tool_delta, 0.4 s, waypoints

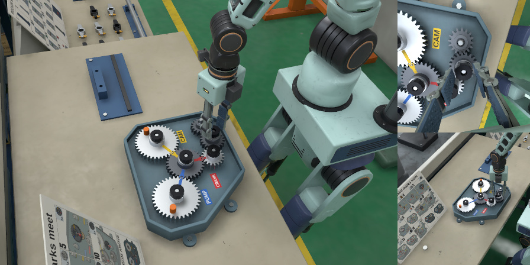R 90 727 653, 0 100 0, 71 -1 70, 39. Base. Camera 828, 5 75 65, 100 -7 0

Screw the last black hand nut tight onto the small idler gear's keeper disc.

R500500500500500500479
